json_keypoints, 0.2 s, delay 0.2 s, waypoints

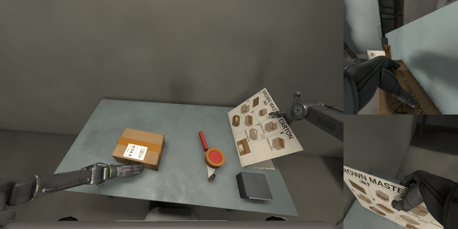R 577 -567 233, 58 37 -72, -7 -86 -50, 34, tips 13 16 104, 17 62 105, 4 63 105, -11 63 102, -24 65 92. L 362 210 45, 66 -25 -71, 35 94 0, 81, tips 14 11 103, 18 -89 104, 3 -89 105, -10 -90 102, -23 -88 85. Base. Head 0 50. Camera 130 -1 778, 64 0 -77, 0 -100 0
{"right": {"points": [507.6, -611.2, 319.8, 579.3, -543.4, 246.5, 575.4, -589.7, 219.5], "thumb": [13.0, 16.2, 104.0], "index": [17.4, 61.7, 105.2], "middle": [3.7, 63.4, 104.7], "ring": [-10.6, 62.8, 102.3], "little": [-23.6, 64.7, 92.0]}, "left": {"points": [282.8, 239.4, 130.3, 379.8, 256.8, 45.4, 344.6, 162.6, 45.4], "thumb": [13.5, 10.9, 103.2], "index": [17.7, -89.2, 104.2], "middle": [3.3, -89.5, 105.1], "ring": [-10.3, -90.0, 102.2], "little": [-23.3, -88.2, 85.5]}, "base": [0.0, 0.0, 0.000], "head": [-0.001, 0.871]}

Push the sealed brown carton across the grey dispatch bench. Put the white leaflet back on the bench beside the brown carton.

{"right": {"points": [508.3, -611.3, 318.9, 578.8, -547.6, 242.5, 576.1, -584.4, 221.3], "thumb": [12.6, 21.2, 104.0], "index": [17.3, 54.0, 105.2], "middle": [3.7, 57.2, 104.7], "ring": [-10.6, 54.9, 102.3], "little": [-22.6, 57.5, 92.0]}, "left": {"points": [319.5, 234.3, 129.9, 416.2, 252.1, 44.7, 381.6, 157.6, 45.1], "thumb": [12.7, 10.4, 103.6], "index": [17.6, -89.3, 104.4], "middle": [3.5, -89.3, 105.9], "ring": [-10.6, -90.4, 102.5], "little": [-23.3, -88.4, 85.8]}, "base": [0.3, 0.1, 0.000], "head": [-0.008, 0.871]}
